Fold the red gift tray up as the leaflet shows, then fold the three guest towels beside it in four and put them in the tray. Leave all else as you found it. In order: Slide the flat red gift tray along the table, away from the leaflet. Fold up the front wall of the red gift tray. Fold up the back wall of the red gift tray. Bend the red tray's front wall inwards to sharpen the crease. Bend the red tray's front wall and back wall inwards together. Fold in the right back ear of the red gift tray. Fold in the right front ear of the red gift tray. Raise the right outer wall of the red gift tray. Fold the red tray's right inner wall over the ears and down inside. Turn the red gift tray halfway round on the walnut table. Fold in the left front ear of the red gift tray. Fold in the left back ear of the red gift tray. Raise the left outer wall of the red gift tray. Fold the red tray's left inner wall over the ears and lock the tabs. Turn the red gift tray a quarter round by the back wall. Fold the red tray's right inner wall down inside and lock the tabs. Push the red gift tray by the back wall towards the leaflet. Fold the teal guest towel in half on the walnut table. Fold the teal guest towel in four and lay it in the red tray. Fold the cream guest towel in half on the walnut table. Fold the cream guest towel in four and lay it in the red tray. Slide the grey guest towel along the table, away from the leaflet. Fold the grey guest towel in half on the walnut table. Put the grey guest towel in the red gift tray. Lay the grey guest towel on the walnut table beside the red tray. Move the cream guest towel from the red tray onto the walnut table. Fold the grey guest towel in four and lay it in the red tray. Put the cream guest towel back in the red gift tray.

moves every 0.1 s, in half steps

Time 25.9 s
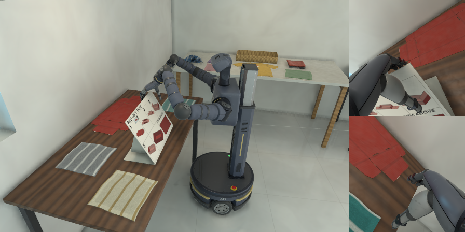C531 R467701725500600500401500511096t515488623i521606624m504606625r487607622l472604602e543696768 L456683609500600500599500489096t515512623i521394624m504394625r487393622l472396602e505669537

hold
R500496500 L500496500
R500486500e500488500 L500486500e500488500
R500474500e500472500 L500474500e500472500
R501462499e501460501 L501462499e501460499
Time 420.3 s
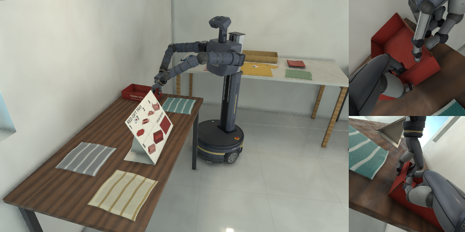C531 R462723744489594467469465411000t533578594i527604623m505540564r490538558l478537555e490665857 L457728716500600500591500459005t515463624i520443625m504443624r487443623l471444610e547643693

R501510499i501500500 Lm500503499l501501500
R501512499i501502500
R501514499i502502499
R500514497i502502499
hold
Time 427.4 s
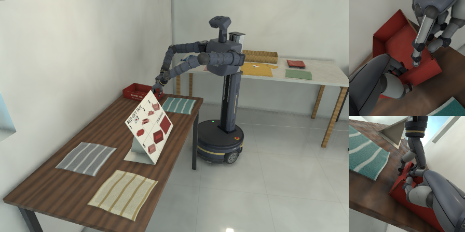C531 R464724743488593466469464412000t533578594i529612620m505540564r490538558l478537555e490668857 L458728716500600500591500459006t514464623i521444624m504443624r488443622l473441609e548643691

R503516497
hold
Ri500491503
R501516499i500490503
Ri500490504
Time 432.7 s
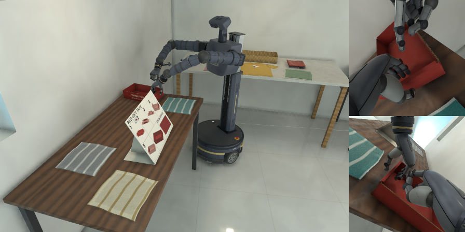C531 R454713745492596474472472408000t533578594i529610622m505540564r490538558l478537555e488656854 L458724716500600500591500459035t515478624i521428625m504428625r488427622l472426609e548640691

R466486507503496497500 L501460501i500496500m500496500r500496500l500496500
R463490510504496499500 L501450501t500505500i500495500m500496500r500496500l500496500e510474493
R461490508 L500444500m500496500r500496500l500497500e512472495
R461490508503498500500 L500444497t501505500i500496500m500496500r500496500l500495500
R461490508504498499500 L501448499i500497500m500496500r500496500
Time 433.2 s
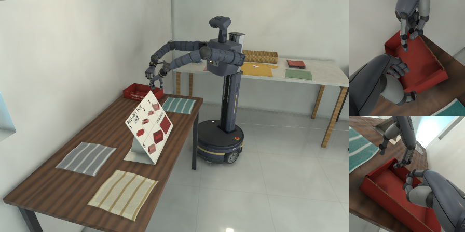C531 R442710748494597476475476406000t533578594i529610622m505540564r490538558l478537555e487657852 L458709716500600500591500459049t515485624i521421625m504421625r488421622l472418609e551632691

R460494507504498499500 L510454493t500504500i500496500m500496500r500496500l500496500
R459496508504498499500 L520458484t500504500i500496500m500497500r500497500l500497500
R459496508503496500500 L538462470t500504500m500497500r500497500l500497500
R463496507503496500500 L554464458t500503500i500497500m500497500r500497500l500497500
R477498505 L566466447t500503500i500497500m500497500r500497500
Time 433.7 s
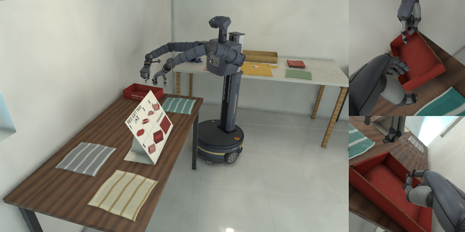C531 R432709750496598479478479405000t533578594i529610622m505540564r490538558l478537555e485659847 L467699709500600500591500459059t515490624i521416625m504416625r488416622l472413609e559622685

L568470447
L545482466
L517492489
hold
hold
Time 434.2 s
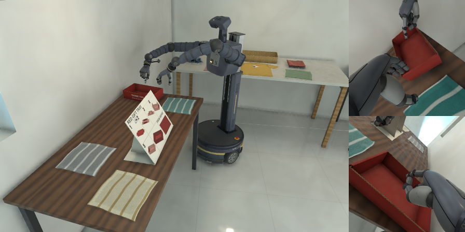C531 R432709750495598479478479405000t533578594i529610622m505540564r490538558l478537555e485659846 L475695703500600500591500459062t515492624i521415625m504415625r488414622l472412609e568616678

hold
hold
hold
R499500499
R499500499e500488500
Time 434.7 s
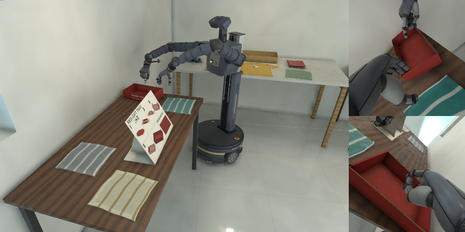C531 R432709750495598479478479405000t533578594i529610622m505540564r490538558l478537555e485659846 L475695703500600500591500459062t515492624i521415625m504415625r488414622l472412609e568616678

Re500490497
hold
hold
R529508484
R556510467
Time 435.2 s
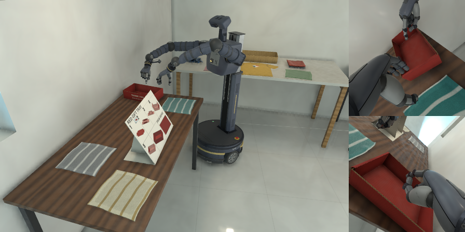C531 R436709748495598479478479405000t533578594i529610622m505540564r490538558l478537555e485658846 L475696703500600500591500459062t515492624i521415625m504415625r488414622l472412609e567615678

R568512461
R564512463
R556512467e497482494 L500500500
R549512471
R542512475
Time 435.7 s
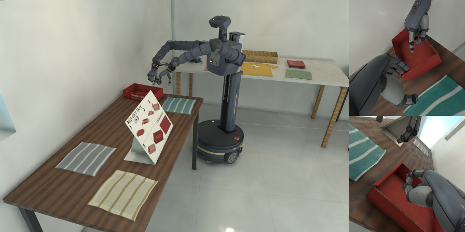C531 R451713739495598480478479405000t533578594i529610622m505540564r490538558l478537555e485655845 L475696703500600500591500459062t515492624i521415625m504415625r488414622l472412609e567616678

R538512476
R529514478
R523514481
R520516484
R520514487
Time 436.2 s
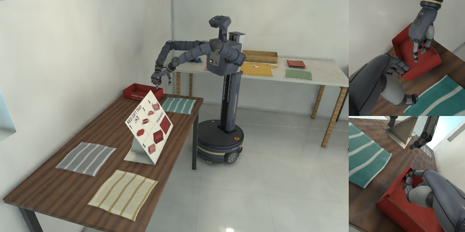C531 R458717734495598480478479405000t533578594i529610622m505540564r490538558l478537555e484654841 L475696703500600500591500459062t515492624i521415625m504415625r488414622l472412609e567616678

R513514491
R506512495
R501512499
R500510500
hold
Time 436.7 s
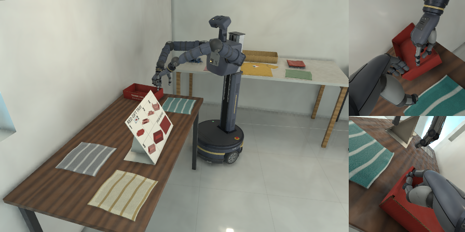C531 R459720733495598479478479405000t533578594i529610622m505540564r490538558l478537555e484655840 L475696703500600500591500459062t515492624i521415625m504415625r488414622l472412609e567616678

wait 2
R500502500
R500506500
R500506500
R500506500
R500506500i500501499
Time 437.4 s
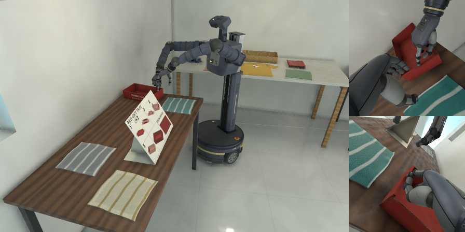C531 R459721733495598479478479405000t533578594i529610622m505540564r490538558l478537555e484656840 L475696703500600500591500459062t515492624i521415625m504415625r488414622l472412609e567616678

R500508500
R500510500
R500512500i500498501
R500512500
R500514500i500496501
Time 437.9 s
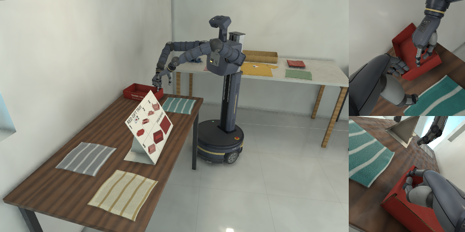C531 R459722733495597478478477405000t533578594i529613620m505540564r490538558l478537555e484657840 L475695704500600500591500459062t515492624i521415625m504415625r488414622l472412609e567616678

R500514500i500495502
hold
Ri500496502
Ri499494502
Ri499493503
R500514503
R500516503i499493503
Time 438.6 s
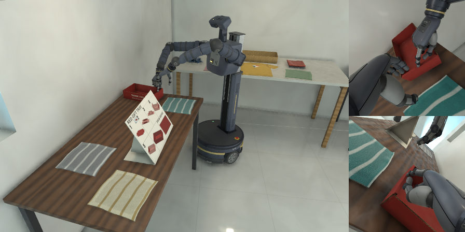C531 R459722732495597477478477405000t533578594i529613620m505540564r490538558l478537555e484657840 L475695703500600500591500459062t515492624i521415625m504415625r488414622l472412609e567616678

R500518503i499491503
R500520503
R498522504i499490504
R500522506
R500522506i498489504
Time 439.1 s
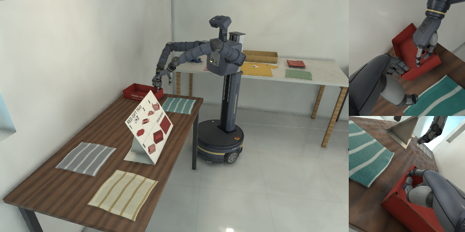C531 R459723733495597476478475406000t533578594i530615619m505540564r490538558l478537555e484658841 L475695703500600500591500459062t515492624i521415625m504415625r488414622l472412609e567616678

Ri498487505
hold
Ri498486505
Ri498485505
R500516503i498484505
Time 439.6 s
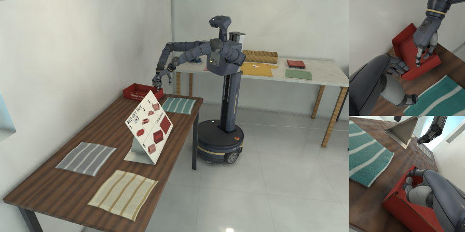C531 R459723733495597476478475406000t533578594i529614620m505540564r490538558l478537555e484658841 L475695703500600500591500459062t515492624i521415625m504415625r488414622l472412609e567616678

R499510501i498483506
R499504501i498483505e498488489
R500500503i498483505e497482491 L496500501t500499500i500501500m500501500r500501500l500501500
R501496504i499485504e499488496 L481504518
R503492506e499490499 L465506533t500498500m501500500r500502500l500502500
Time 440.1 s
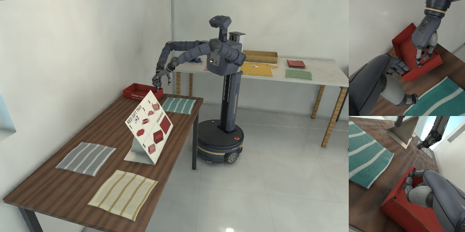C531 R459720732495597478478477405000t533578594i528603623m505540564r490538558l478537555e484656840 L473696706500600500591500459061t515491624i521415625m504415625r488415622l473413609e566616679

R502488511e503486509 L459508538500502500500t500494500i500503500m500501500
R508486517501502501500i499493502e502490517 L463514537t500497500i500503500m500503500r500503500l500502500
R517492528496506501500 L468516530500502500500t500495500i500503500m500502500
R524500538491508503500i500506499 L472518526t500499500i500503500m500503500r500503500l500503500
R525508539489508502500i501510498 L478522518t500496500m500501500l500502500
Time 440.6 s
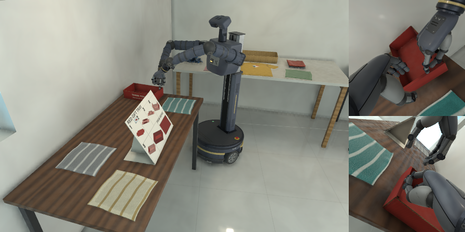C531 R463719739493596475474474407000t533578594i527599625m505540564r490538558l478537555e485655848 L463700714500600500591500458052t515486624i521419625m504418625r488419622l473417609e557622686

R521508532487508504500i501510497 L484524512499502501500t500491500i500505500m500503500r500503500l500503500
R515510522i501508497 L487530507t500499500i500501500m500501500
R508510512i501506498 L490538504t500495500i500504500m500503500r500503500l500503500
L492546500t500502500i500501500m500503500
L493550501t500497500i500502500m500501500r500503500l500503500
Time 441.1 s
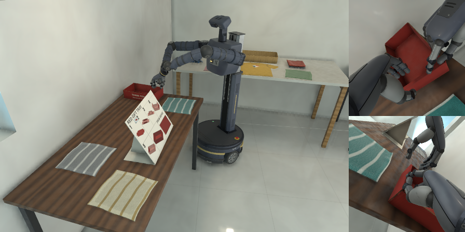C531 R465721743491595471472469409000t533578594i529610622m505540564r490538558l478537555e488660855 L460710715500600500590500457044t515481624i521423625m504422625r488422622l473421609e553629689

L496548501t500492499i500504500m500502500
L496544501t500501500i499500500m500501500r500503500l500503500
L499542501t500497500i500503500m500503500
L500538500t500503500m500503500r500503500l500502500
L500536500t500498500i500501500m500501500
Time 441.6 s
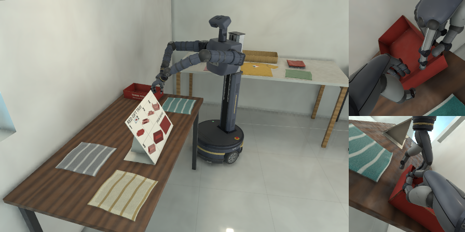C531 R465721743491595471472469409000t533578594i529610622m505540564r490538558l478537555e488660855 L459721715500600500590500457037t515478624i521427625m504425625r488426622l473424609e550637689

L500534500t500493499i500503500m500501500r500502500l500502500
L501532499t500501500i500500501
L501528499t500496500i500504500m500503500
L500518500t500504501i500501500m500503500
L500506500m500503500
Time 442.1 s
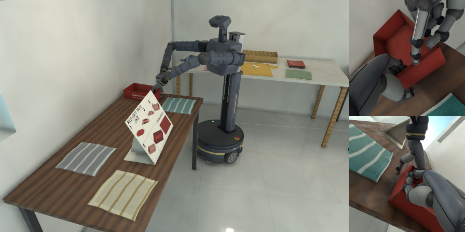C531 R465721743491595471472469409000t533578594i529610622m505540564r490538558l478537555e488660855 L459728715500600500590500457032t515476624i521430625m504427625r488428622l473426609e549642690

Li500499500
Lt500501500
hold
hold
R500502500
hold
hold
R500500500
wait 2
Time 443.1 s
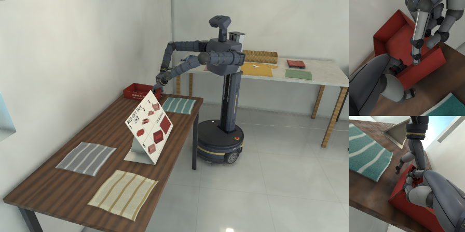C531 R465721743491595471472469409000t533578594i529610622m505540564r490538558l478537555e488660855 L459728715500600500590500457034t515478624i521429625m504429625r488428622l473426609e549642690

R496500507500498500500 L500500503500498500500t500497500i500502500r500503500l500502500
R491500511500496500500 L498500507500496500500t500492499i500504500m500502500r500505500l500505500
R490500512500494500500 L498500510500496500500t500499500i500501500m499500500
R493500510500494500500 L498500510500496500500t500495499i500503499m500502500r500504500l500505500
L500500508500496500500t500499500i500504500m500503500r500503500e501498501
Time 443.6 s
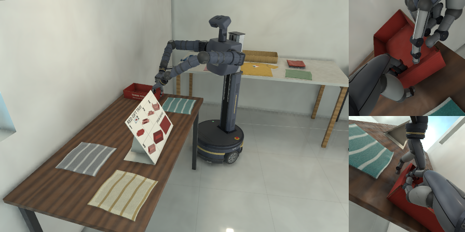C531 R464721746492595470475469408000t533578594i529610622m505540564r490538558l478537555e488656856 L459728717500600500592500460027t515473624i521432625m504430625r488433622l473432609e548641691

R499502501 L500500506500496500500t500498500m500505500e500504497
R500504500 L500500503t500501500i500499500m501500500e500504497
R500506500 Lt500494499i500502499m500502499e497500503
R500508500 Lt500499500i500501500m500502500
R500512500 Lt500496500i500504500m500502500
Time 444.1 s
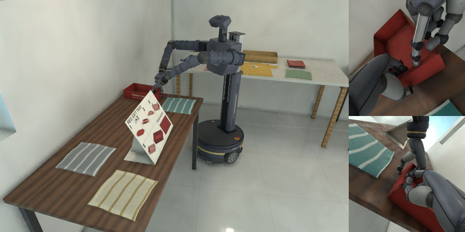C531 R463722746492595470476469408000t533578594i529611621m505540564r490538558l478537555e488656855 L459728718500600500592500461020t515469624i521436625m504434625r488435622l473433609e548641691

R500514500i500499500 Lt501492498i500506499m500503500
R500518500 Lt500502500i500499500m500499500
R500516500 Lt500504501m500500501
hold
Ri499495502 Lm500501500
Ri499494502
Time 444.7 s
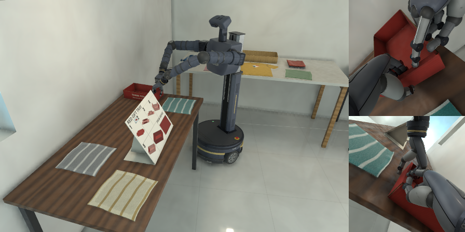C531 R463724746492594468476467409000t533578594i529613620m505540564r490538558l478537555e488658856 L459728718500600500592500461021t515471624i521435625m504435625r488435622l473433609e548641691

Ri499493502
R500512500
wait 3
Ri500493503 L497502497t500495500i500504500m500505500r500505500l500505500
hold
Ri500492503 Li500504500
Ri499492504 Lt500497499i500501500m500501500
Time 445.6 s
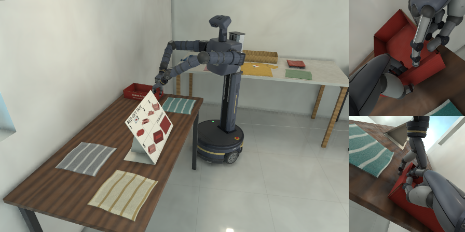C531 R463724745492594468476467409000t533578594i529613620m505540564r490538558l478537555e488658856 L459728718500600500592500461012t515466624i521439625m504440625r488440622l473437609e548641691

Ri499491504 Lt500493498i500503499m500502499r500505500l500505500
Ri499490504 Lt501488496i500505498m500503498r499500500l499501500
Ri499489504 Lt501492498m500503499r500503499l500504500
Ri499489504 Lt501490497i500505499m500503499r500503499
Ri499489504
Ri499489504 Lm500503499
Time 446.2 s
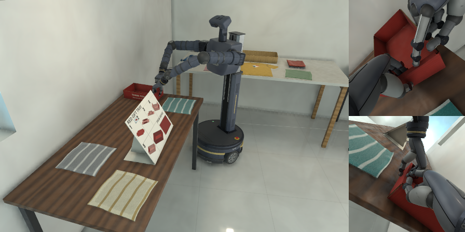C531 R463723745492594468476467409000t533578594i529611621m505540564r490538558l478537555e488658856 L459728718500600500592500461006t515462623i521442624m504442625r487442622l473442609e548642691

Lt501490496i499505498m500504499
Lt501489496r501503499
L500500500
Ri500490503
L499498499e502506493
hold
Ri499489503
hold
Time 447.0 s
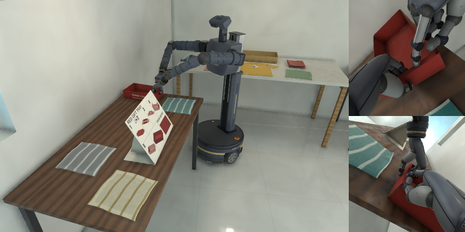C531 R463723745492594468476467409000t533578594i529610621m505540564r490538558l478537555e488658856 L459728718500600500592500461006t515462623i520442624m504442625r488442622l473442609e548642690

Ri499489503
hold
Ri499489503
L497496500
Ri499488504
L500494500
L500492500i500505499l499501500
hold
L497494500l500501500
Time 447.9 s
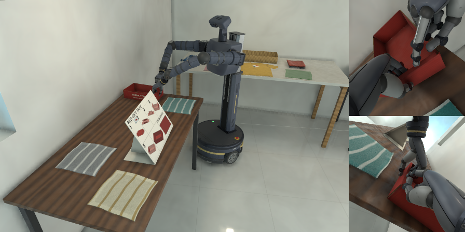C531 R463723745492594467476466409000t533578594i529610621m505540564r490538558l478537555e488658856 L459727718500600500592500461006t516462623i521442625m504442625r488442622l472442609e548642690

Ll501502500
hold
hold
Lt500488496
L499494499r500502499
hold
L499494499
L499494499t500487496l500502499
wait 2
Li500505498l500501500
R501516501507500499500
L499498499l501501500
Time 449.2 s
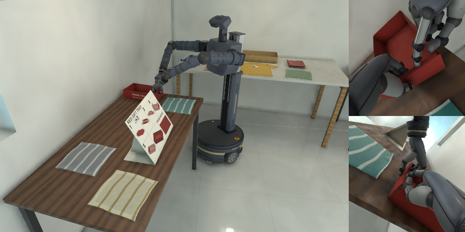C531 R463723745492594467476466409000t533578594i529609621m505540564r490538558l478537555e489658856 L459727718500600500592500461006t515463624i521442625m504442625r488443622l472443610e548642690

L499502499
Ri499490503 L499504499
L500506500
R501518504 L499504501
R503520506 L499504501
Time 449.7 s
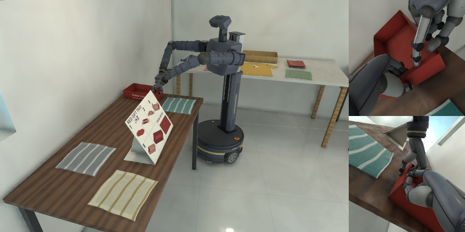C531 R463723745492594467476466409000t533578594i528611621m505540564r490538558l478537555e488658856 L459728718500600500592500461005t515463624i521443625m504442625r488443622l473443610e548642690

L499506501
R501522504i500488504
R501522504i500487504 L500506500
R501524504
R501526504i500485505
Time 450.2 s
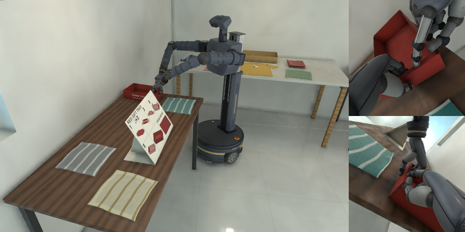C531 R464724745491594467476465409000t533578594i528613620m505540564r490538558l478537555e489659856 L459728718500600500592500461005t515463624i521443625m504442625r488442622l473443610e548642690

R501526504
R503528506i500484505
Ri500482506
R501528504 Lt501487495r500501500
Ri500481506
hold
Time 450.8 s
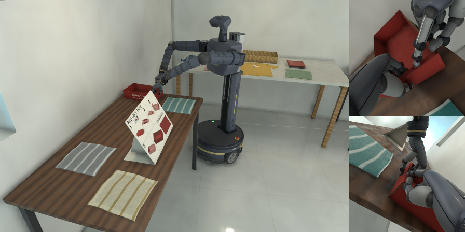C531 R464724746491593465476464410000t533578594i530613620m505540564r490538558l478537555e489660857 L459728718500600500592500461006t515462624i521442625m504442625r487442622l472443610e548643690

Ri499480506
Ri498479506 Lt501490496i500504499m500502499
Ri498478506 L499504501t500497499i500501500m500501500r500501500l500501500
Ri498478506 Lt500501500i500499500m500499500r500499500l500499500
Ri498477506 L499502501t500502500i500498500m500498500r500497500l500498500
Ri498476506 Lt500503500i500497500m500497500r500496500l501497500
Lm500497500l501497500
R503528506i498476506
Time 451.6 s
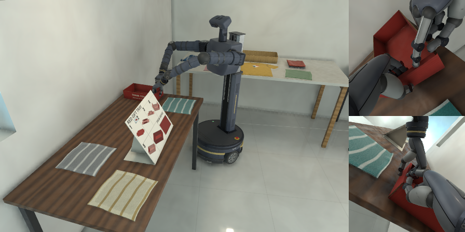C531 R464724745491593465476464410000t533578594i530612620m505540564r490538558l478537555e489660856 L459728718500600500592500461013t515466624i521439625m504438625r487438622l473440610e548642691

Ri497475506 Lt500502500r500498500l500494500
Lt500505500i500496500m500496500r500495500l500493499
Ri497474506 Ll500493499
Lt500504500
Lr500500499
Ri498473506 Lt500504500i500496500m500497500r500497499l500497500
